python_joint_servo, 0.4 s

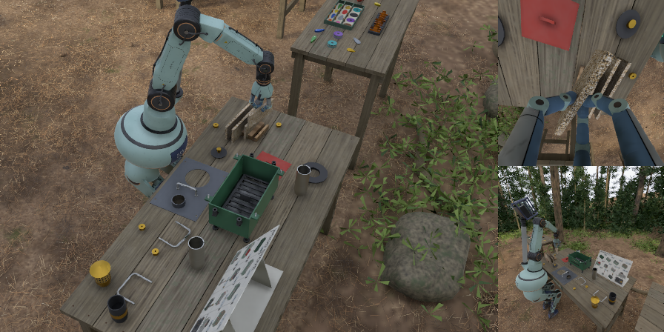R joints -26 4 112 2 55 -137, 340 196 225, -6 10 -99, -94 33 9, 5, tips 0 -16 146, 6 6 143, -4 6 144. Torso joints 167. Base. Camera 952 -1382 1575, -27 65 -71, 90 42 5
arm.servo_j([-0.452, 0.069, 1.955, 0.042, 0.957, -2.382])
arm.gripper.move(0.005)
arm.move_thumb(0.000, -0.016, 0.146)
arm.move_index(0.006, 0.006, 0.143)
arm.move_middle(-0.004, 0.006, 0.144)
torso.move(0.167)
base.move(0.000, 0.000, 0.000)

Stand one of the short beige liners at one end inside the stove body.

arm.servo_j([-0.113, 0.017, 1.909, 0.209, 1.062, -2.531])
arm.gripper.move(0.027)
arm.move_thumb(0.000, 0.014, 0.127)
arm.move_index(-0.020, -0.012, 0.118)
arm.move_middle(0.024, -0.015, 0.116)
